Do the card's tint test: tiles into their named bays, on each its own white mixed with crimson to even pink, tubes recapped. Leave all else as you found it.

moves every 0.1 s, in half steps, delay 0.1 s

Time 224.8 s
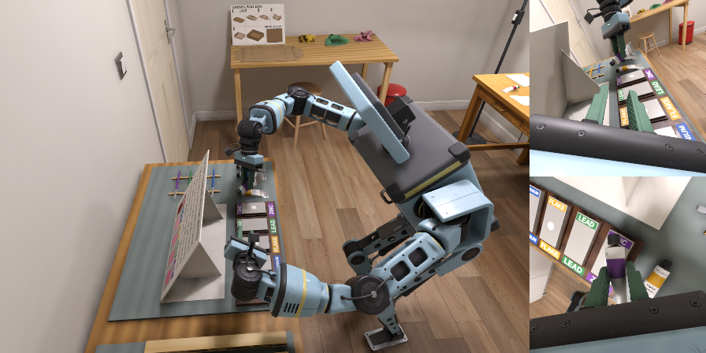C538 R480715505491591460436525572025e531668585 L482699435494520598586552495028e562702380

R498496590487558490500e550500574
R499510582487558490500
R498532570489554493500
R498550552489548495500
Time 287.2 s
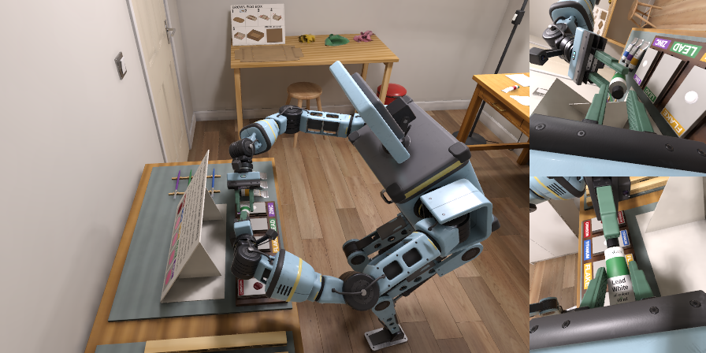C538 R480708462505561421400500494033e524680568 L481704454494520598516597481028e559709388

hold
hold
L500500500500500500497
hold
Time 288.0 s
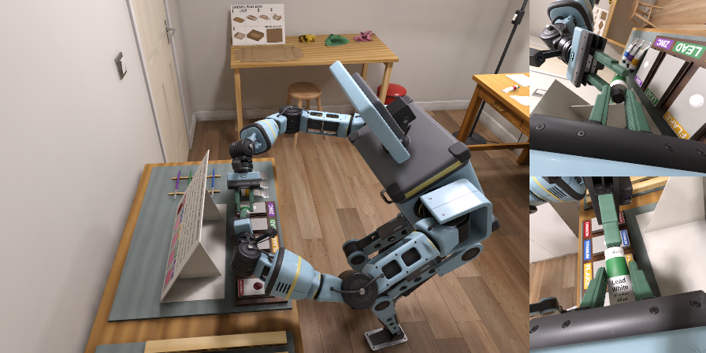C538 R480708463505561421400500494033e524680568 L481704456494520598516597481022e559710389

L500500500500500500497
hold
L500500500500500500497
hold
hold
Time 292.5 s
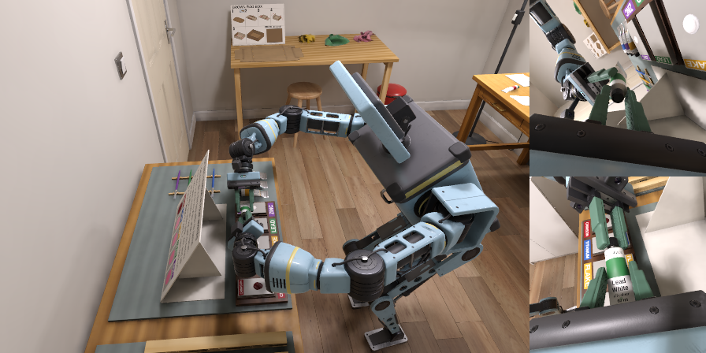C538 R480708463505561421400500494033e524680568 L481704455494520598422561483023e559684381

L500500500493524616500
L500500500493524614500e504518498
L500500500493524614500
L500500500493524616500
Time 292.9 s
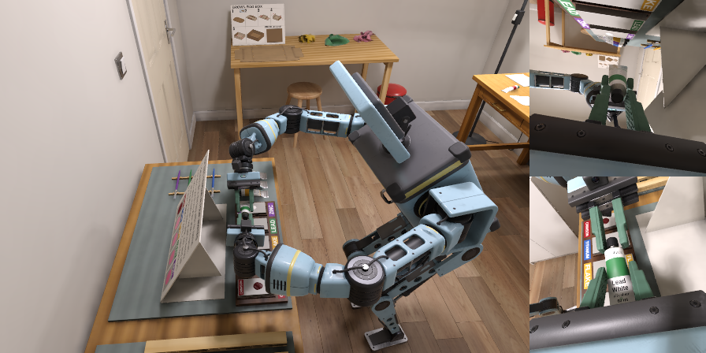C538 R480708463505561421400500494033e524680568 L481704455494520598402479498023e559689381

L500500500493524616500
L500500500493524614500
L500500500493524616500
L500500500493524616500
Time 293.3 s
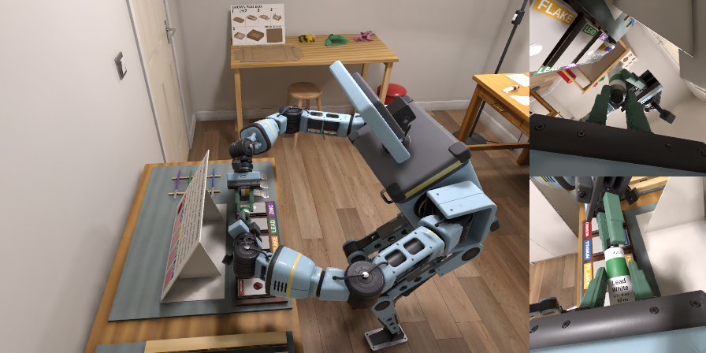C538 R480708463505561421400500494033e524680568 L481704455494520598454412515023e559694381

L500500502493524614500e500514504
L500500502493524614500
L500498500493524614500
L500500500493524616500
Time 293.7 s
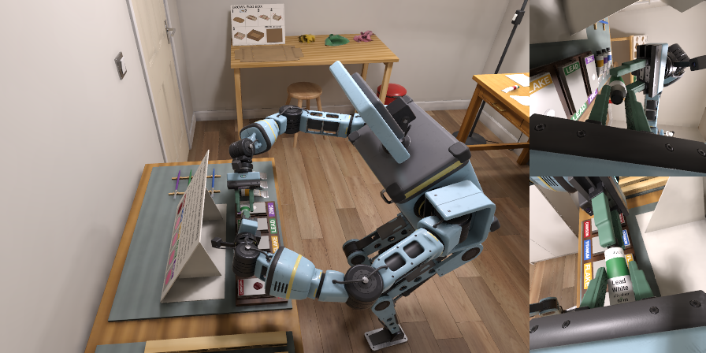C538 R480708463505561421400500494033e524680568 L481704455494520598540411521023e559698382

L500500500493524614500
L500500500493524614500
L500500500493524614500
L500500500492522608500
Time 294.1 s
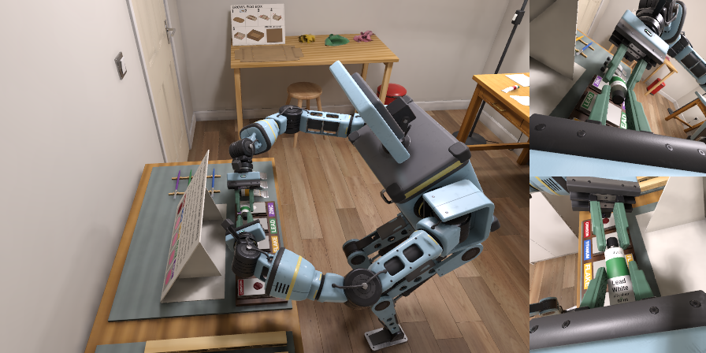C538 R480708463505561421400500494033e524680568 L481704455494520598596474512023e559703384

L500500500494514566500
L500500500499506524497
hold
L500500500500500500497
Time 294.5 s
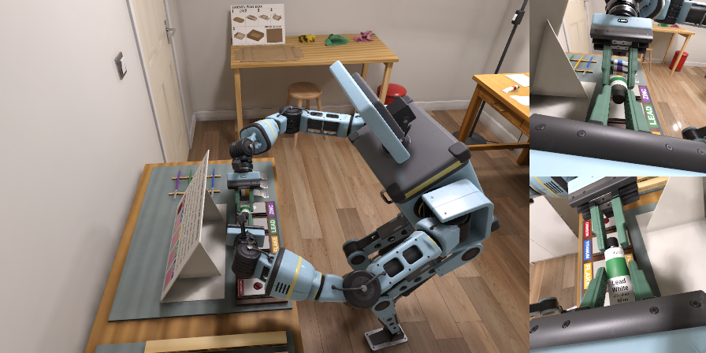C538 R480708463505561421400500494033e524680568 L481704455494520598599515503020e559705385

hold
L500498500500500500497
hold
L500500500501498492497
L500500500503488452500
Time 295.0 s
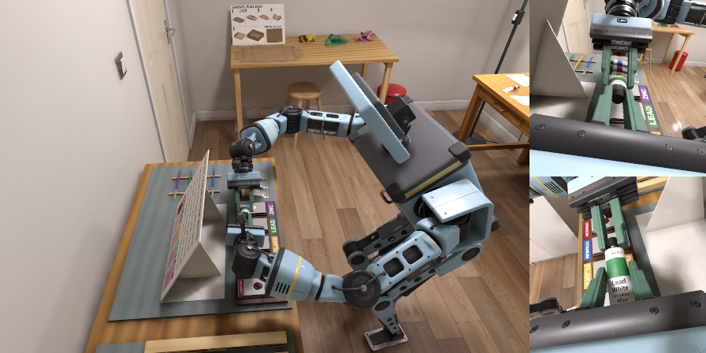C538 R480708463504561421400500494033e524680568 L481704455494520598599514503017e559705385

L500500500506480408500e501480488
L500500500507476388500
L500500500507476386500
L500500500507476386500
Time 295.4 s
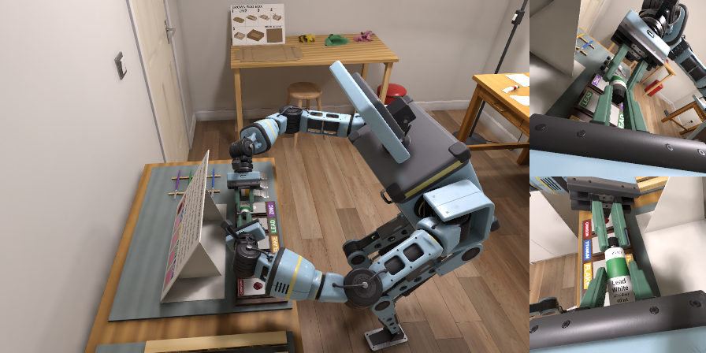C538 R480708463505561421400500494033e524680568 L481704455493520598585450516017e559702383

L500500500507476386500
L500500500507474384500
L500500500507474384500
L500500500507476386500
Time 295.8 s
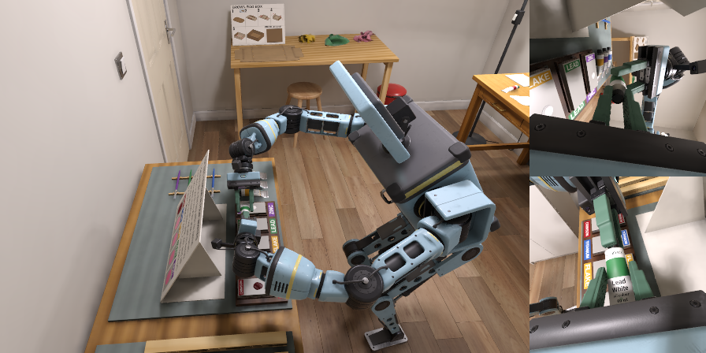C538 R480708463505561421400500494033e524680568 L481704455494520598513403521017e559698382

L500500500507476386500e498476496
L500500500507474384500
L500500500507474386500
L500500500507476384500
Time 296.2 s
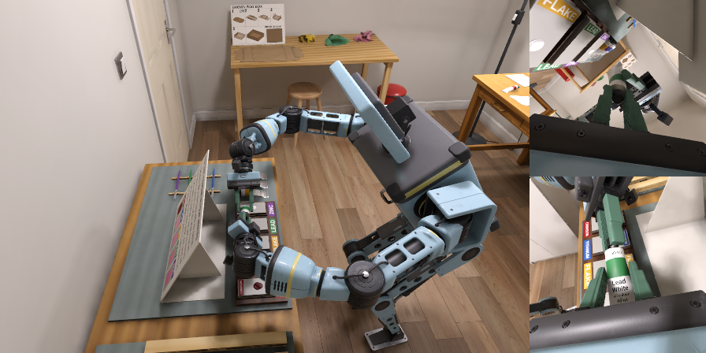C538 R480708463505562421400500494033e524680568 L481704455493520598432428510017e559693381

L500500500507476386500e500472498
L500500500507476386500
L500500500507476386500
L500500500507474386500
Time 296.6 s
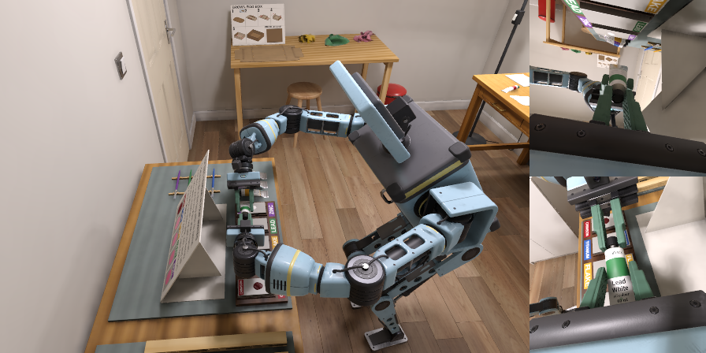C538 R480708463505561421400500494033e524680568 L481704455494520598400505493017e559688381

L500500500507474386500
L500500500507476384500
L500500498506478392500e497470506
L501498490504486432500
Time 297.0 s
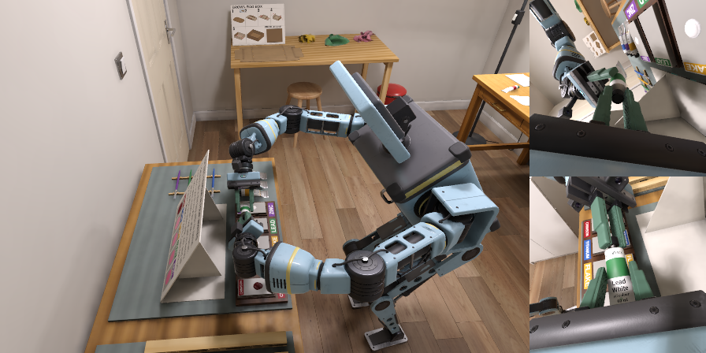C538 R480708463505561421400500494033e524680568 L481704455494520598441578480017e559684381

L502496480
L501496474
L501496476
L502496486
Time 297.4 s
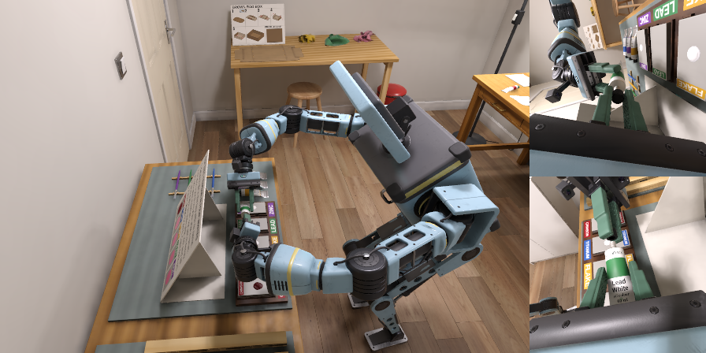C538 R480708462505561421400500494033e524680568 L481703451494520598459589479017e559681380

hold
L500500500
hold
L500502500500500502500
L505506493492506513500
R500500500502498502500 L512510483483512528500
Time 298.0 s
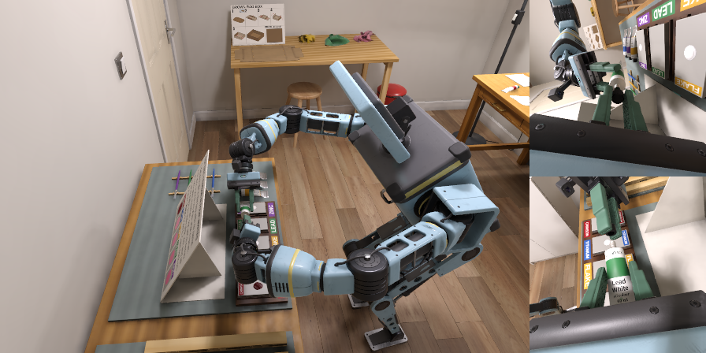C538 R480708463505561421400500494033e524680568 L482703449494521598457587478017e560680379

R502502502503496512500 L519516474473518545500
R504502504503490525500 L526522465465524558500
R503502510503484541500 L527522461460528564500
R503504512504480553500 L525522461460532564500
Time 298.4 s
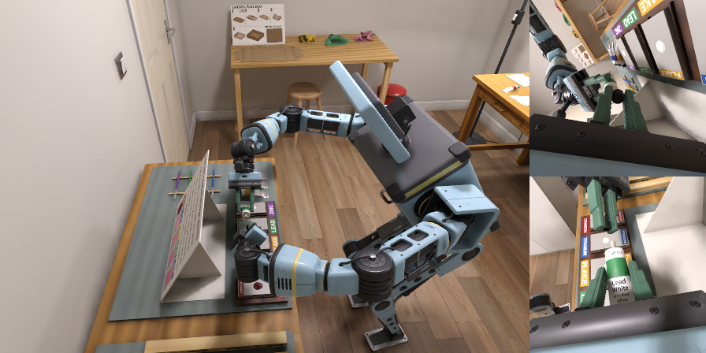C538 R481709463502563423401491490033e524680569 L485706444496537593430565471017e562677376

R505504513506478557500 L525522461461538558500
R505504511508478557500e507484523 L527522461462542554500
R505506511512476558500e509480523 L527522461462548554500
R505504513514476558500 L527524459462550552500
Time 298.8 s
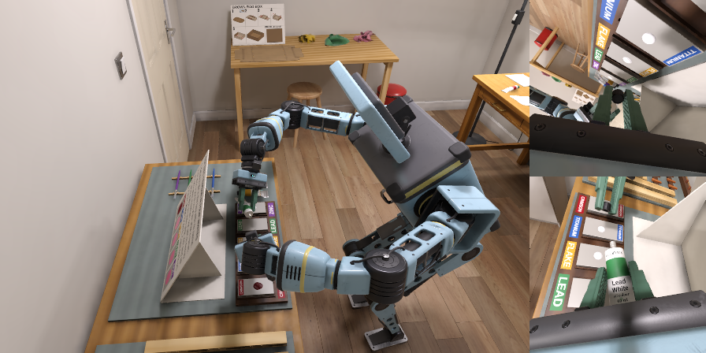C538 R481710466485565425419448471033e526677576 L491712435498564577402513486017e568670371

R505504513516478556500 L525522459462552548500
R505506513518478554500 L525522457463556542500
R505504513520476555500 L525518457461560538500e513474495
R504504515522478553500 L527520459462562534500e510474497
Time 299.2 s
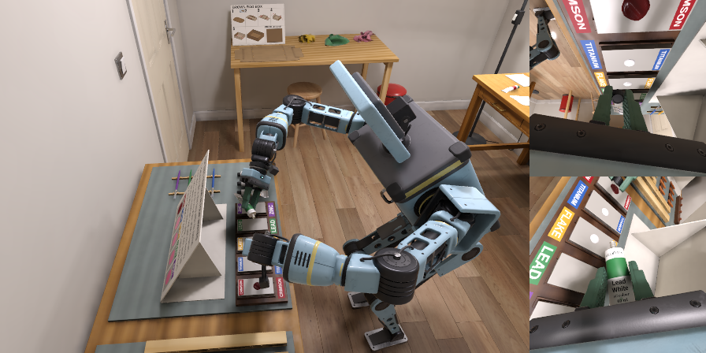C538 R482711469470565430454426451033e528674579 L497717425499583556406480528017e571665369

R505504513524478553500 L527518459464566530500
R505504513526478551500 L525518457465568526500
R505504513528478552500e505480507 L525518455463568522500
R504504515531478550500 L527516457464570516500
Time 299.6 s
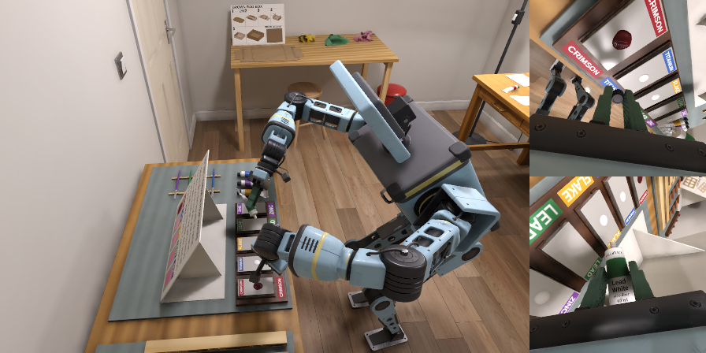C538 R483712471458563435489425434033e529671581 L502720417500594534433475570017e573663368

R504502515533480548500 L527516459465570510500
R505504513533480546500 L523518460467566508500e504488500
R505510509528484537500 L516528470475550505500e504490500
R503516508519490526500 L510534481486530502500e502504496
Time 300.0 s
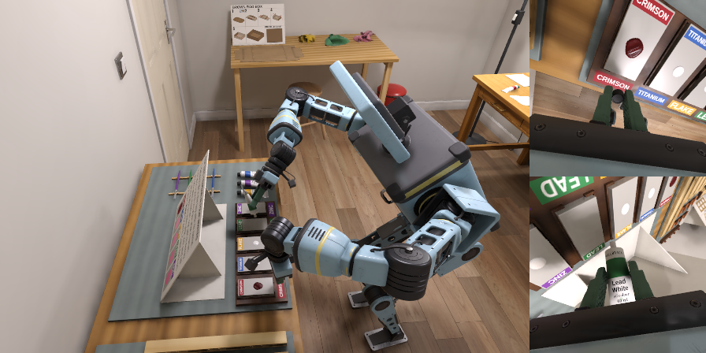C538 R484713474445560442526446420033e530667581 L507724408501600507479493598017e574660367

R502518504511494513500 L505534493494514501500e500510496
R500518502504498504500 L502528498
R500510500 L500516500
hold
